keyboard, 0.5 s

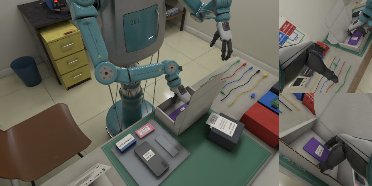R 208 713 572, 1 100 0, 62 0 -78, 79, tips 15 0 124, 21 94 125, 4 94 126. L 386 517 768, 0 100 0, -26 0 97, 96, tips 15 12 123, 21 -106 124, 4 -106 125. Base. Camera 749, 0 73 68, 100 0 0

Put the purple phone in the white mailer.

R> a14 w17
